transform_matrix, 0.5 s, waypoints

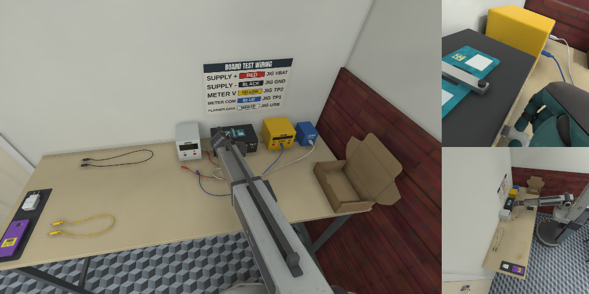R 778 88 35, 34 11 -93, 19 -98 -4, 0, tips 16 35 104, 19 60 104, 7 32 69, -8 29 63, -17 31 56. Base. Head 0 46. Camera 32 171 849, 70 0 -72, 0 -100 0
matrix: 0.922 0.188 0.339 0.778 0.161 -0.981 0.106 0.088 0.353 -0.043 -0.935 0.035; gripper: 0.000; thumb: 0.016 0.035 0.104; index: 0.019 0.060 0.104; middle: 0.007 0.032 0.069; ring: -0.008 0.029 0.063; little: -0.017 0.031 0.056
base: 0.000 0.000 0.000
head: 0.000 0.804

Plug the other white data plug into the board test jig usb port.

matrix: 0.921 0.194 0.337 0.786 0.167 -0.980 0.106 0.091 0.351 -0.041 -0.936 0.034; thumb: 0.020 0.054 0.091; index: 0.024 0.040 0.089; ring: -0.009 0.029 0.062; little: -0.017 0.032 0.056
head: -0.002 0.804
